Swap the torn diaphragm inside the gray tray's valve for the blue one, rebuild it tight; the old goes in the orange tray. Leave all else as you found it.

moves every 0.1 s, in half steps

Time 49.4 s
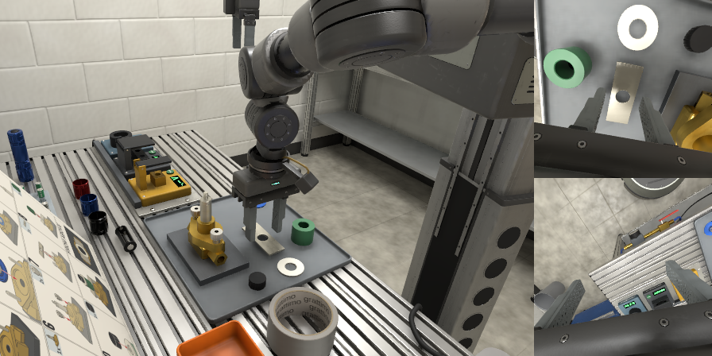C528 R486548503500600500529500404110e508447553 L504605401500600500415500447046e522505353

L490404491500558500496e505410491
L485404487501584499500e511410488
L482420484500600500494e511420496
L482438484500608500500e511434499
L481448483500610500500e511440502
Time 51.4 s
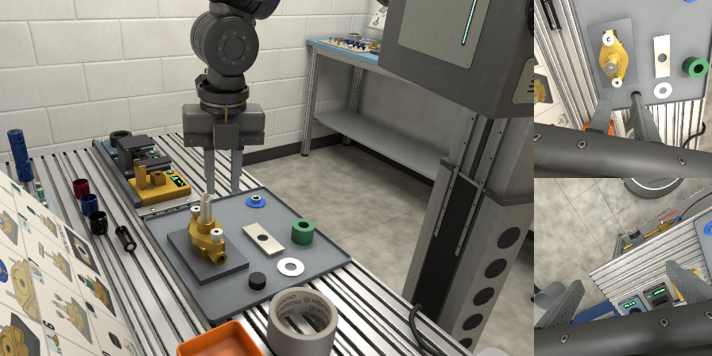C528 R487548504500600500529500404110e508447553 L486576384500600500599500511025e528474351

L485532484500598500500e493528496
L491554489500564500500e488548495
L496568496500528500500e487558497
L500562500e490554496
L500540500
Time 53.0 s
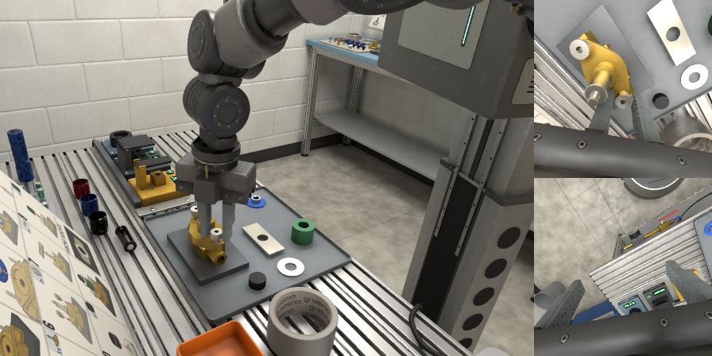C528 R486548503500600500529500404110e508447553 L484596382500600500596500473025e524491350

hold
L500500500500500500475
hold
hold
hold
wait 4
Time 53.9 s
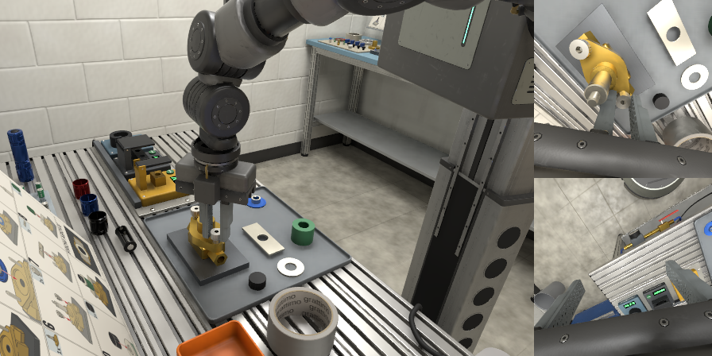C528 R487548503500600500529500404110e508447553 L484596382500600500596500473019e524491350

L500500500500452500500
L500500500499406501500
L500500500499376501500
L500500500500374500500
L500500500500372500500
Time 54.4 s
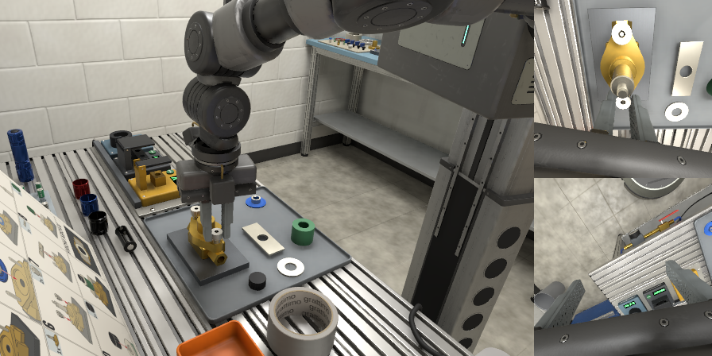C528 R487548503500600500529500404110e508447553 L484596382500600500590500544019e525496348

L500500500499374501500
L500500500499374501500
L499500499499374501500
L499500499500374500500e501512496
L499500499500374500500e499502499
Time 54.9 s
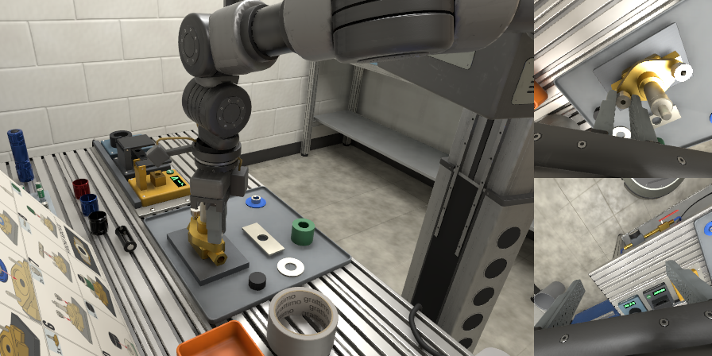C528 R487548503500600500529500404110e508447553 L485596382501600500505500600019e526503345

L499500499499374501500e499492501
L499500499499374501500e499502499
L499500499499374501500e499496501
L499500499500372500500
L499500499500372500500e497496500
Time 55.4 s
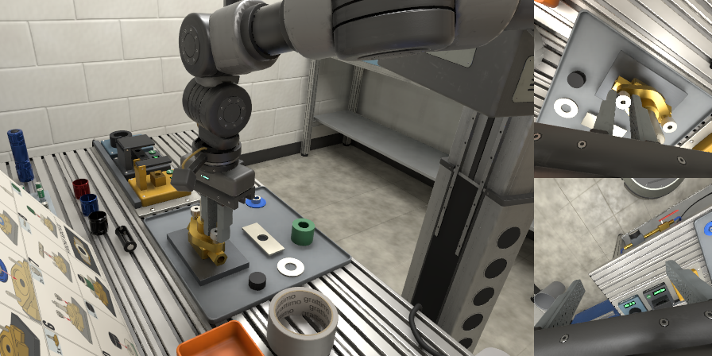C528 R487548504500600500529500404110e508447553 L484596383500600500421500561019e526503345

Re504502501 L500500497500374500500e500496500
Re504500501 L500500497500374500500e499492501
L500500497500374500500e500500497
Re500502500 L500500497500374500500e499498501
L500500497500374500500e499500499
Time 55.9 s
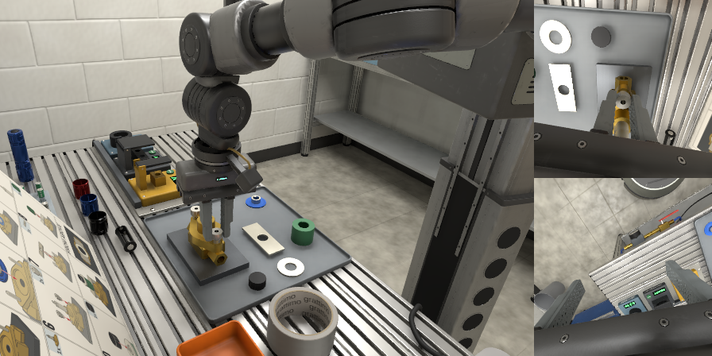C528 R487549504500600500529500404110e508447553 L484596383500600500409500460019e526502345

Re499500501 L500500497500374500500e500500500
L501500499500378500500e499498499
L501500499500404500500e499492501
L501500499500436500510
L501500499500470500507
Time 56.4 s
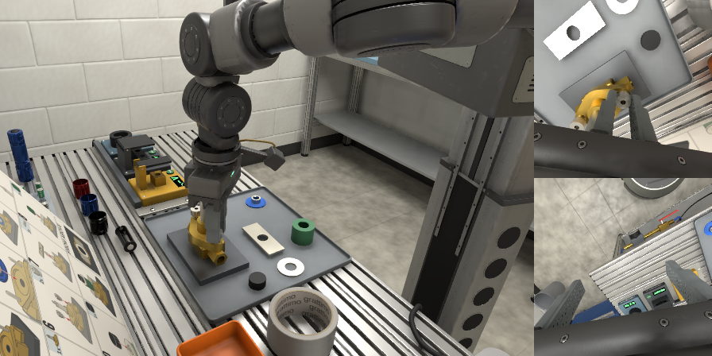C528 R486548504500600500529500404110e508447553 L484596383500600500479500402019e525502345

hold
L500500500500498500500
L500498500500508500500
L501488499500548500500
L503480497500592500500
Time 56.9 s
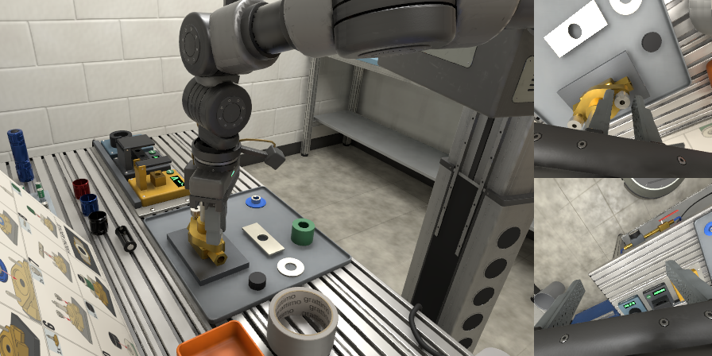C528 R486548503500600500529500404110e508447553 L484595382500600500477500403026e526501345

L503478497500620500500e499456507
L504484498500626500500e498458511
L503488497500626500500e499460510
L503494497500626500500e499466510
L503498497500626500500
